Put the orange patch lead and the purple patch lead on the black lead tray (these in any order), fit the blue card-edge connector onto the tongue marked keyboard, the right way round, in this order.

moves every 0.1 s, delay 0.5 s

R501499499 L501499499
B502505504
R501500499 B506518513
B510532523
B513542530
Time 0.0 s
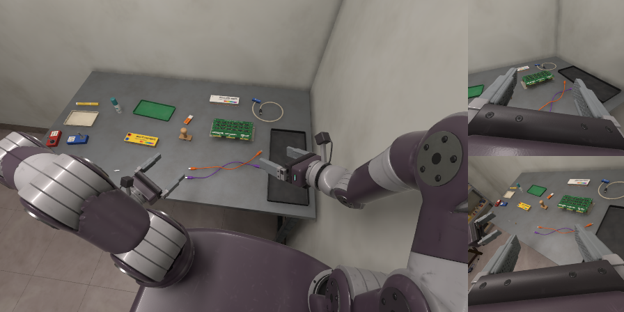C557 R526638341443549566582523553094e556545278 L448662347560508580577519440094e400590306

B514543531
B512535526
B507521515
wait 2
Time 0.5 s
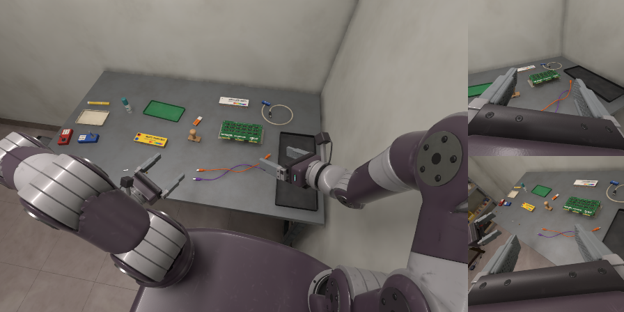C557 R525637342443549566582524553094e556545277 L447661348560508580577520440094e400590307

hold
hold
hold
hold
hold
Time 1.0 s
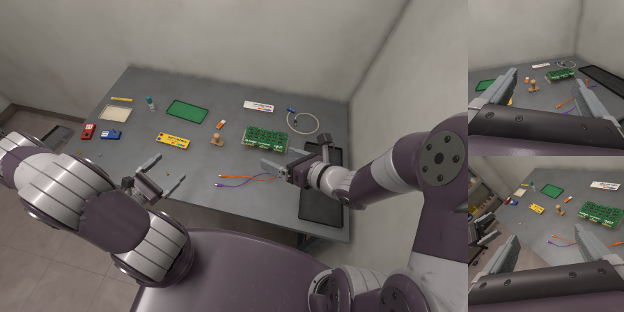C557 R528638340444550566582523553094e560545276 L450662346560508579577519440094e403590304

hold
hold
R501500499500500500460
R499506502500498499460
R499513505500495497469
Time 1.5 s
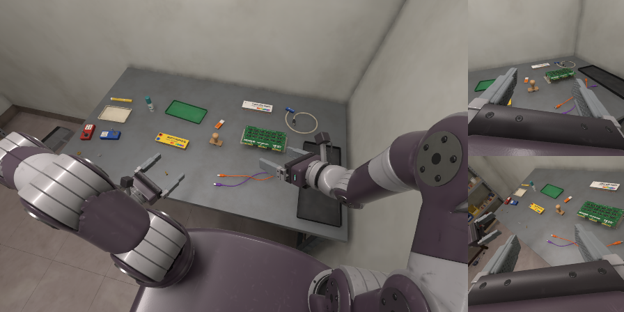C557 R526638341443549566582523553094e557545277 L448662347560508580577519440094e401590306

R500525509499492494500
R500535513498488492500
R500541515498486491500
R500543516498485490500
R499545516499485489500
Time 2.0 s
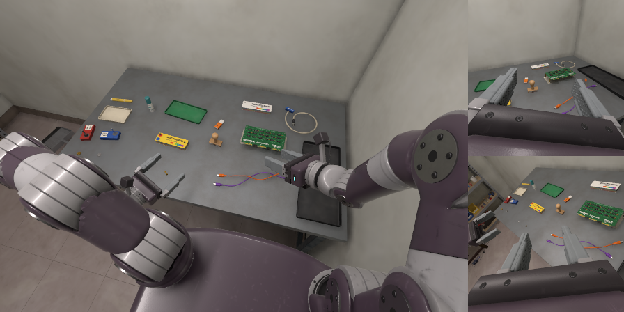C557 R526640342442550565581522554045e556546279 L448662347560507580577519440094e400590306

R499545515499485489500
R500543514498485489500
R501543515498485489500
R501544516499485489500
R501544516499485489500
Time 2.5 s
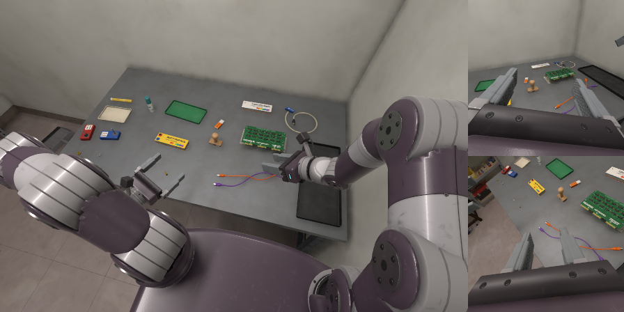C557 R525657349438560551570514570046e559557296 L448662347560508580578519440094e400590306

R501543516498485489500
R501544516498485489500
R502542516499486490500
R502538515500487491500
R501528511500491493500
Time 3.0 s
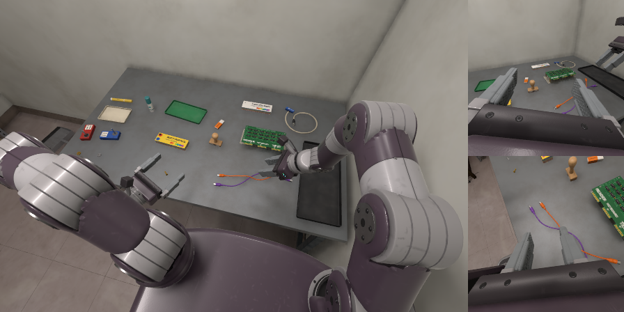C557 R524682357439573531549504587046e558575313 L448662347560508580578519440094e400590306

R501518507500495495500
R501508503501497497500
hold
hold
hold
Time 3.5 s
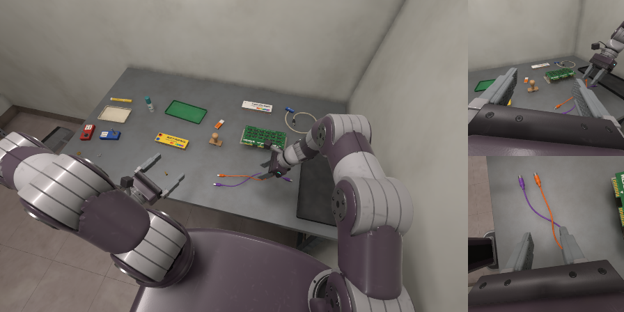C557 R524705365447584512524501597046e555595325 L448662347560508580578519440094e400590306

hold
hold
R501498498
hold
hold
hold
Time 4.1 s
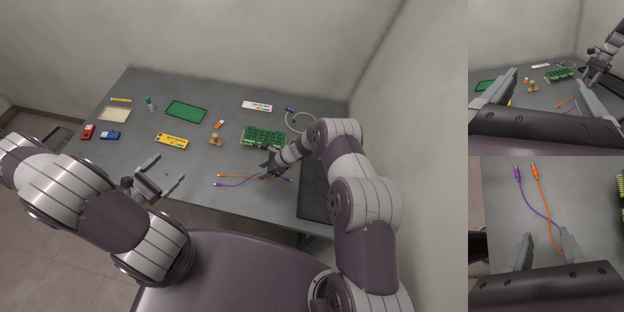C557 R524710368451587510519500598046e553600327 L448662347560508580577519440094e400590306

R500504499500500500476
R499510500500501500500
R498519501500502500500
R497526502500502500500
R498529501500502500500
R499526500
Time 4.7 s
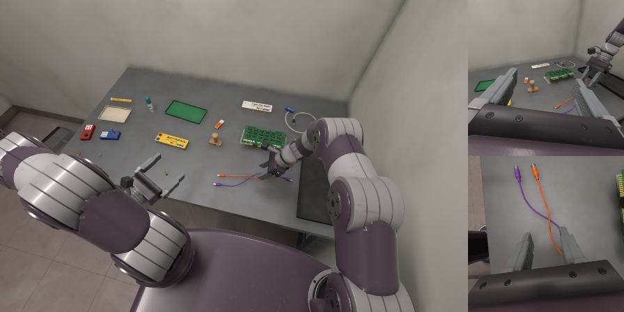C557 R524710368451587510519500598046e553600326 L448662347560508580577519440094e400590306

R500519500
R500513500
R501507500
R501504499
R501503499
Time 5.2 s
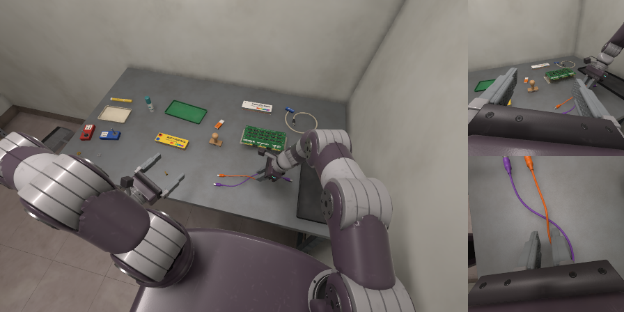C557 R522722368451587510521501598022e552611327 L448662347560508580577519440094e400590306

R501502499
R501502500
R500502499
R500501499
hold
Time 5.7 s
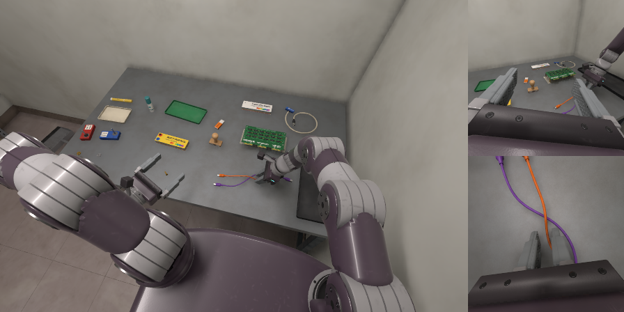C557 R522728368451587510522500598022e552618327 L448662347560508580577519440094e400590306

hold
R500501499500500500478
hold
hold
hold
R501497498
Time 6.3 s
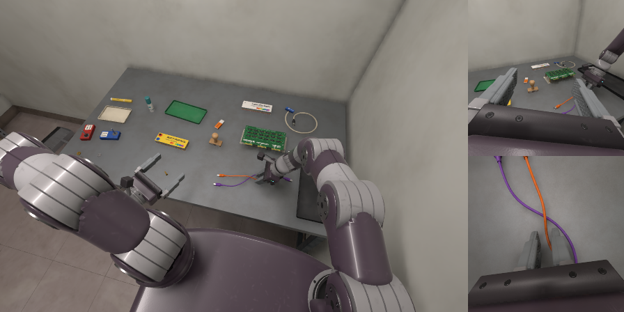C557 R522729369451587511522500598022e552619327 L448662347560508580577519440094e400590306

R501492499500501500500
R503480500501501499500
R505466501501501498500
R506455501502501498500
R507449501502502498500
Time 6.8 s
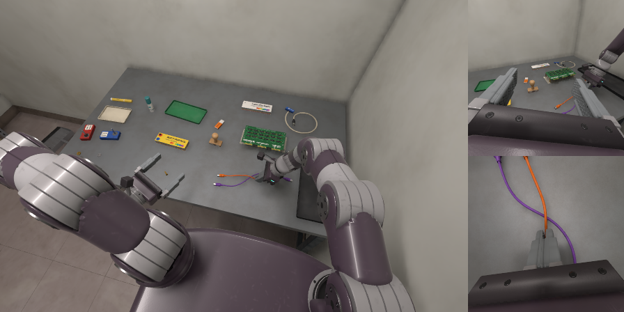C557 R522729369452587511522500598003e552619327 L448662347560508580577519440094e400590306

R508446502502502497500
R508445502501501497500
R508445502501501497500
R509445502502502497500
R516449504502503496500
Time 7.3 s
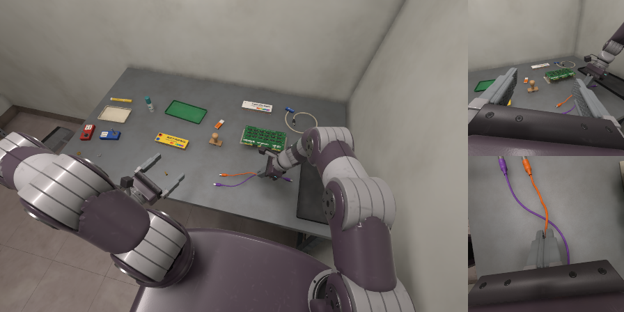C557 R524716369454588514524497597003e552605327 L448662347560508580577519440094e400590306

R526455509503504495500
R537467514505504494500
R547481518506505492500
R552492520506506492500
R554498520506506492500
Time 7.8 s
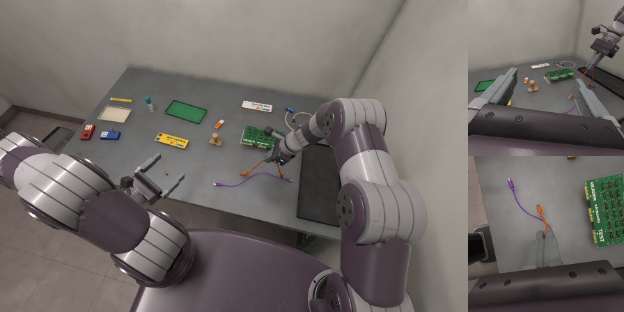C557 R527691371459589519527492596003e553579320 L448662347560507580577519440094e400590306

R555500521506506491500
R554501520507506491500
R555501520507506491500
R555500520507506492500
R553500520506506492500
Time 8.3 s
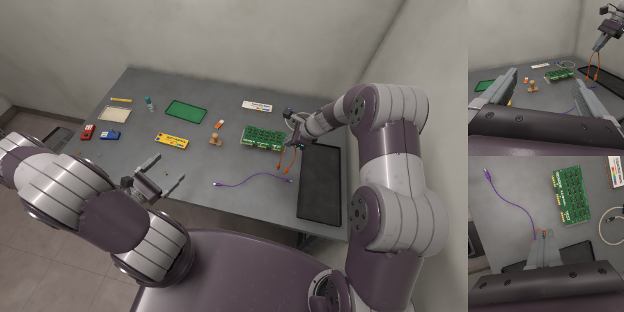C557 R548673380472591530534480592003e560569316 L448662347560508580577519440094e400590306

R549500518506505492500
R539499514505504493500
R526498509504503495500
R515499504
hold
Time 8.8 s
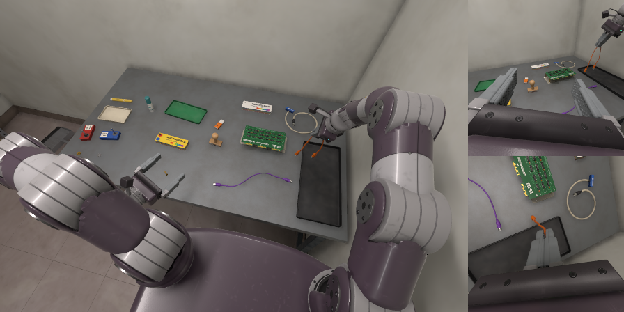C557 R576674391488590542539465585003e571574318 L448662347560508580577519440094e400590306

hold
hold
hold
hold
hold
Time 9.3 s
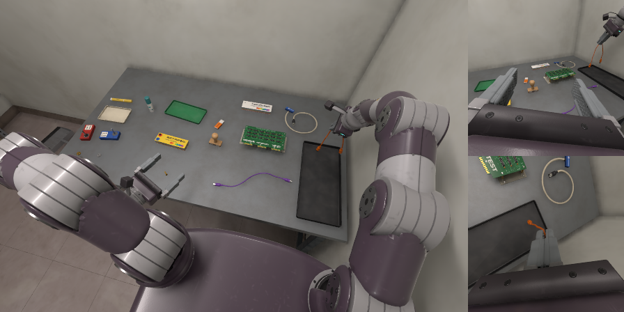C557 R593674398499587549541456580003e577580319 L448662347560508580577519440094e400590305

hold
hold
hold
hold
hold
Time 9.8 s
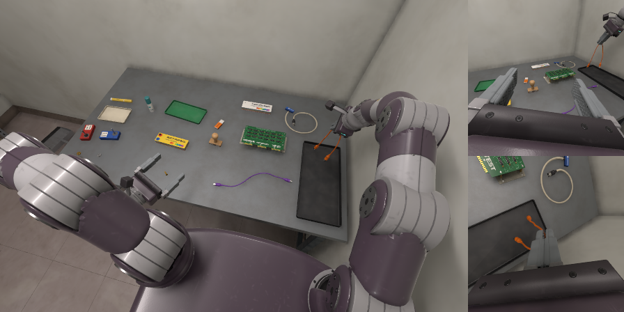C557 R594674398500587549540455580003e577580319 L448662347560508580577519440094e400590306

hold
hold
hold
hold
hold
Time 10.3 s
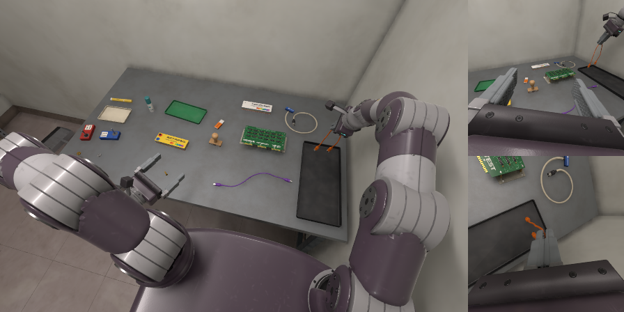C557 R594674398500587549540455580003e577580319 L448662347560508580577519440094e400590306

hold
hold
hold
hold
hold
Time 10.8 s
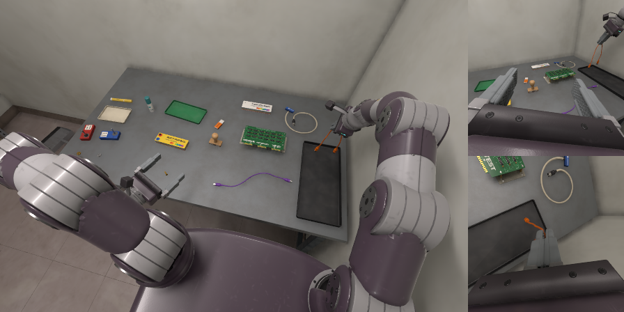C557 R594674398500587549541455580003e577580319 L448662347560508580577519440094e400590306

hold
hold
hold
hold
hold
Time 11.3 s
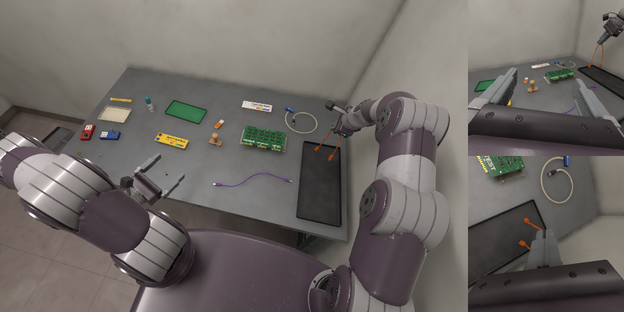C557 R594674398500587549541455580003e577580319 L448662347560508580577519440094e400590306

hold
hold
hold
hold
hold
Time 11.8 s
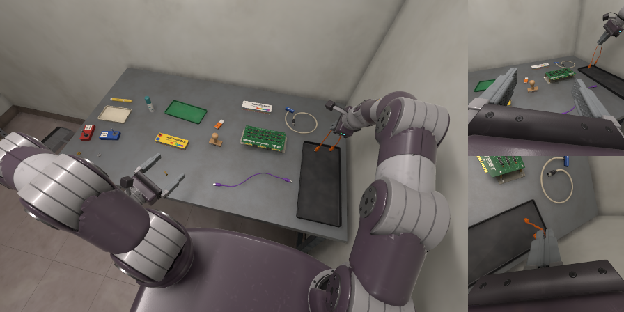C557 R594674398500587549540455580003e577580319 L448662347560508580577519440094e400590306

hold
hold
hold
hold
hold
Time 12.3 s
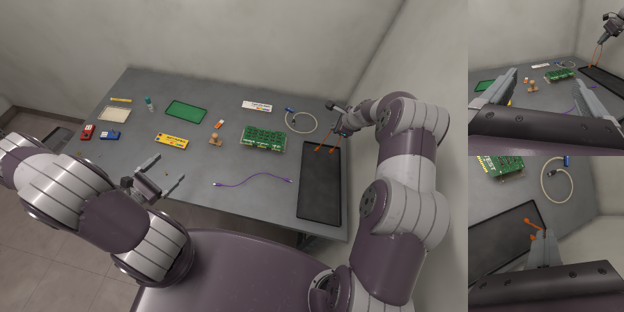C557 R594674398500587549541455580003e577580319 L448662347560508580577519440094e400590306

hold
hold
hold
R500504495
R498510490500501501500
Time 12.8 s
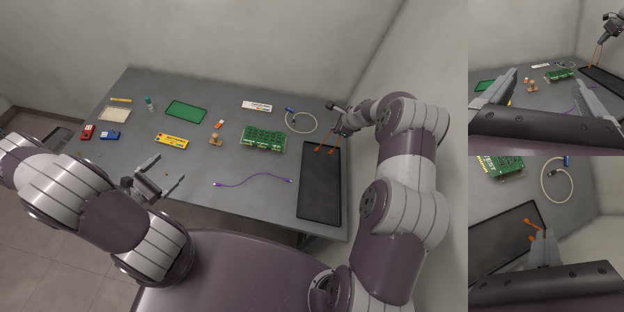C557 R594674398500587549541455580003e577580319 L448662347560508580577519440094e400590306

R496519481499501502500
R495527474497501502500
R494533469497501503500
R493536467497501503500
R491537467496500503500
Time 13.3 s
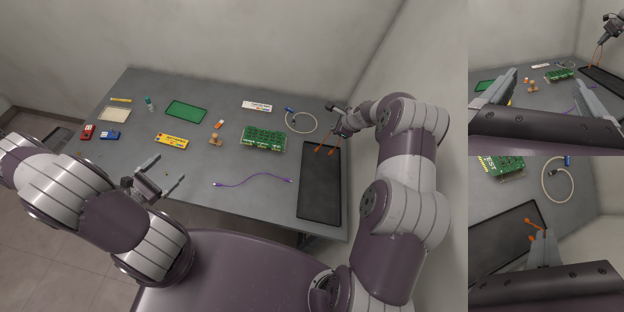C557 R593676397500587549541455580003e577580319 L448662347560508580577519440094e400590306

R490537467496500503500
R490537467497501503500
R490537468497501503500
R489537469497501503500
R488537469497501503500
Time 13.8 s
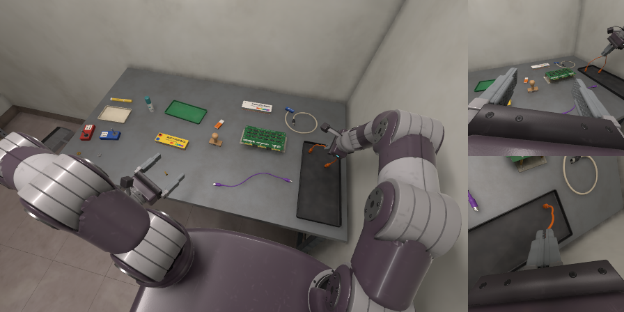C557 R590692384497589545544461581003e578585316 L448662347560508580577519440094e400590306

R489534470497500502500
R490531472498500502500
R493522480499501502500
R495513487499501501517
R498506494
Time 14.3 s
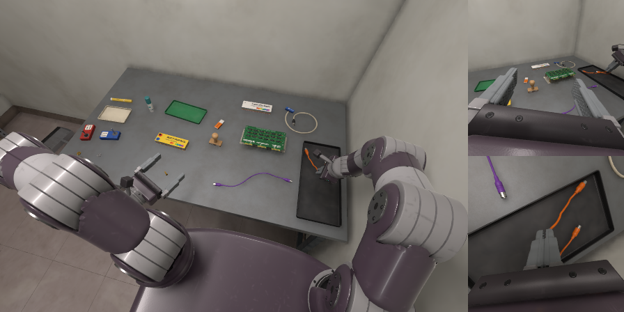C557 R585711369493591540547468582003e577599311 L448662347560508580577519440094e400590306

hold
hold
Re496505490 Le499500500
R500499498
hold
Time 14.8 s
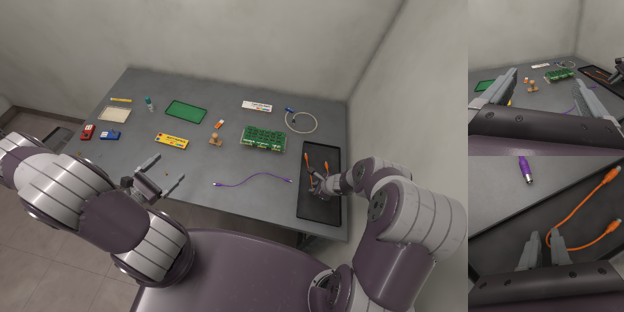C557 R581725357490593537549473583019e576610306 L448662347560508580577519440094e400590306

hold
hold
R501493498500499501500
R501485496499498501500
R499473493499497502500
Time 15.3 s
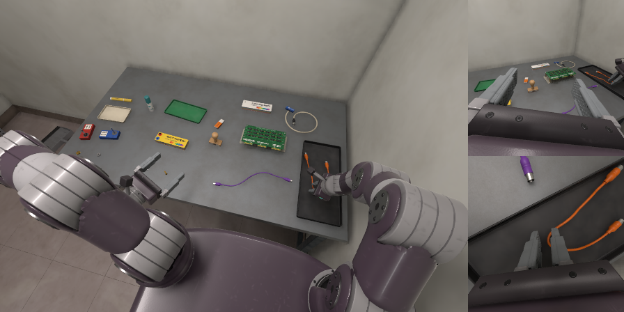C557 R581724356490593536549473583020e574610303 L448660347560508580577519440094e400589306

R495465493498495503526
R479469501497492506500
R462479511496490508500
R452490519495489508500
R450498522495489508500
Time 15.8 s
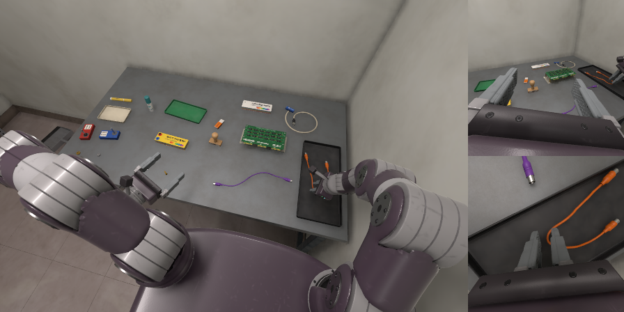C557 R581720355488593535547474584020e575607303 L448661347560508580577519440094e400589306

R449501524495489508500
R450501523496490508500
R449501523496490509500
R450501522496489509500
R454501521497490508500
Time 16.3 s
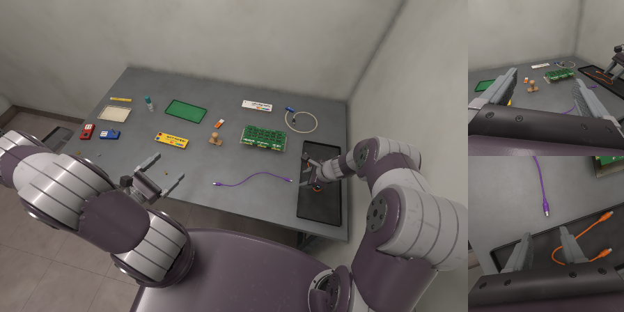C557 R564709360473593527536484592046e572595309 L448661347560508580577519440094e400589306

R459500519498492507500
R470500514498494505500
R482499508499496504500
R492499503
hold
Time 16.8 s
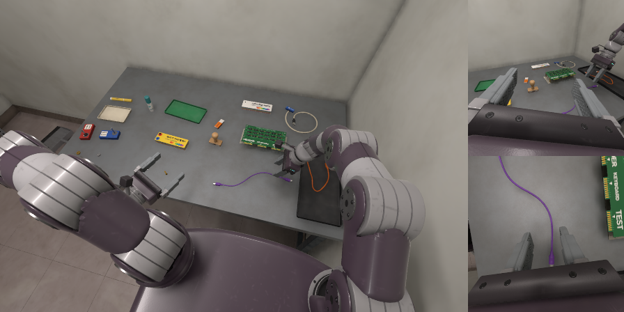C557 R537710372457589511519496598046e561603321 L448661347560508580578519440094e400589306

hold
hold
R500504499500500500476
R500509499500501500500
R500518499500502500500
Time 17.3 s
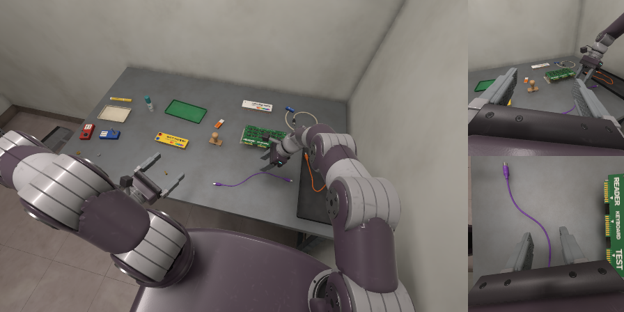C557 R526710377450587505511500599046e555611325 L448661347560508580577519440094e400589306

R500525498500503500500
R500527498
R500524498501502500500
R500518499
R500512499
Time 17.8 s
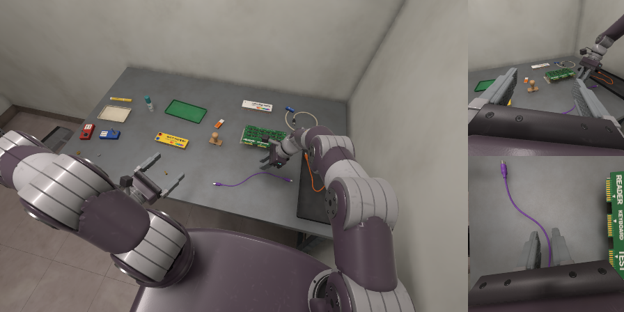C557 R526713377450587506512500599022e555613325 L448661347560508580577519440094e400589306

R501507499
R501504499
R501502500
R500502499
hold
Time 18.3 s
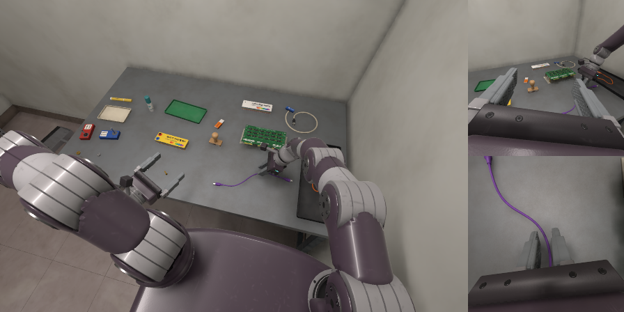C557 R525726377451587507515500599022e554625324 L448661347560508580577519440094e400589306

hold
R501500499500500500478
hold
hold
hold
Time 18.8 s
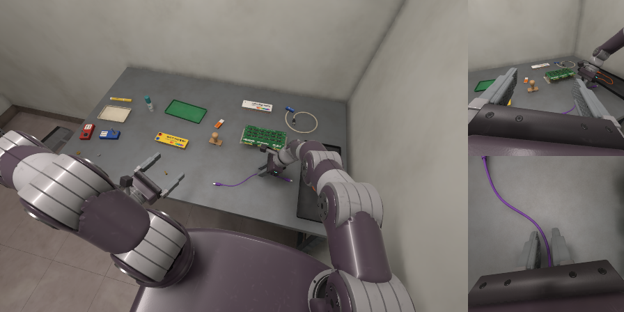C557 R525728377451587508515500599022e554628324 L448661347560508580577519440094e400589306

R500499499
R501494499
R502485500501500500500
R503471500501501499500
R505458500501502498500
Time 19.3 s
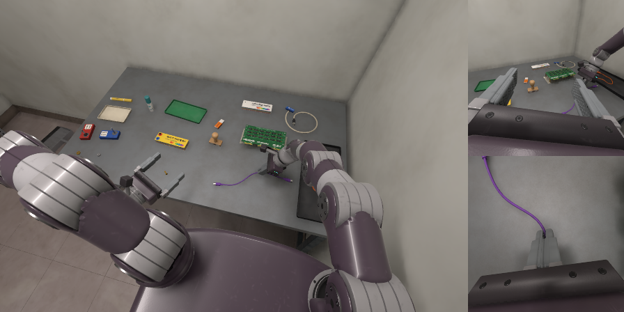C557 R525728377451587508515500599003e554628324 L448661347560508580577519440094e400589306

R506450500501502497500
R507446500502501497500
R507443500502501498500
R507443501501502498500
R507444501501502497500
